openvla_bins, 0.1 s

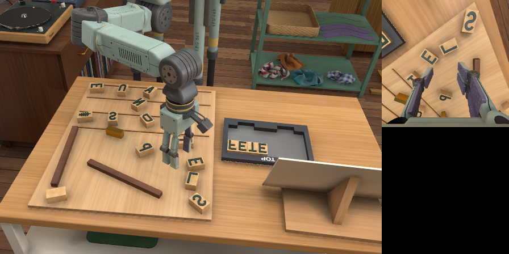R -30 65 928, -3 77 64, -60 50 -63, 54. Base. Camera 728, 3 -77 -64

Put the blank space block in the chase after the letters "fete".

108 132 122 128 137 134 115 128 128 128
